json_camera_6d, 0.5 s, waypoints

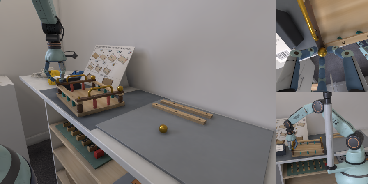R -412 -69 813, -4 95 30, -14 29 -95, 30, tips 0 -23 147, 20 12 147, -20 12 147. Base. Camera 284, 3 -95 -30
{"arm": {"position": [-0.412, -0.069, 0.813], "rotation": [0.990, 0.075, -0.122, -0.139, 0.293, -0.946], "gripper": 0.030, "thumb": [0.000, -0.023, 0.147], "index": [0.020, 0.012, 0.147], "middle": [-0.020, 0.012, 0.147]}, "base": [0.000, 0.000, 0.000]}

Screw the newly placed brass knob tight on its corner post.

{"arm": {"position": [-0.412, -0.067, 0.814], "rotation": [0.998, 0.017, 0.063, 0.055, 0.301, -0.952], "gripper": 0.024, "thumb": [0.000, -0.017, 0.147], "index": [0.016, 0.009, 0.147], "middle": [-0.016, 0.009, 0.147]}, "base": [0.000, 0.000, 0.000]}
